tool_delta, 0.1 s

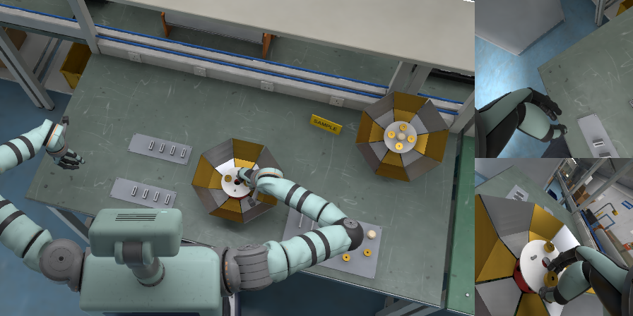R 9 1610 629, 2 100 -1, -66 2 75, 29, tips 12 18 104, 20 60 106, 5 60 105. L -543 1501 662, 59 80 -1, 80 -59 15, 16, tips 13 -25 105, 20 -54 105, 6 -54 106. Base. Camera 1718, -1 91 41, 100 1 0

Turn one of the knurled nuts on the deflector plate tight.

R497501498498501451501t501499500i500499500m500499500 L500500500500500500501t500500500i500501500m500500500 B500500500
